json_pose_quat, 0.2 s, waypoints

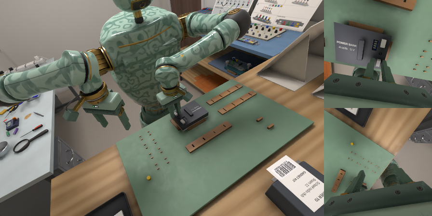R 427 -277 181, -1 0 -100, -71 -70 1, 78. L 401 -47 56, 0 0 -100, -1 -100 0, 20. Base. Camera 822 -239 533, -69 23 -68, 48 86 -20
{"right": {"position": [0.427, -0.277, 0.181], "rotation": [0.003, 0.923, -0.385, -0.003], "gripper": 0.078}, "left": {"position": [0.401, -0.047, 0.056], "rotation": [0.002, 1.000, -0.006, 0.001], "gripper": 0.020}, "base": [0.000, 0.000, 0.000]}

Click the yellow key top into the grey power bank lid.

{"right": {"position": [0.428, -0.278, 0.179], "gripper": 0.071}, "left": {"position": [0.402, -0.047, 0.059], "rotation": [0.000, 1.000, 0.001, 0.001]}}
